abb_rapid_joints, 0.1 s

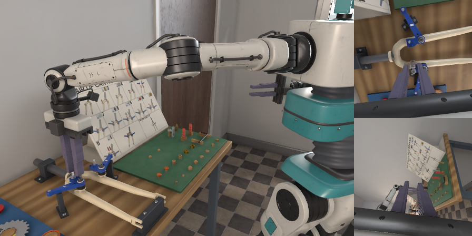R joints 32 45 -60 111 140 -27 -2, 390 51 197, 11 99 0, 0 0 -100, 22. L joints 77 104 -97 51 105 -77 -104, 148 798 100, 0 0 -100, -76 -65 0, 23. Torso joints 385. Base. Camera -550 754 513, 87 -32 -37, -34 -94 1
T_ROB_R: MoveAbsJ [31.6,44.5,-59.9,111.3,140.5,-27.4,-2.0], vmax, fine, tool0;
T_ROB_R: g_MoveTo 21.9;
T_ROB_L: MoveAbsJ [77.3,104.3,-96.6,51.3,104.5,-77.2,-104.4], vmax, fine, tool0;
T_ROB_L: g_MoveTo 22.9;
Set_torso [384.7];
Set_base [0.0,0.0,0.0];

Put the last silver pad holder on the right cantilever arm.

T_ROB_L: MoveAbsJ [76.7,105.7,-91.9,54.1,101.7,-80.1,-103.3], vmax, fine, tool0;
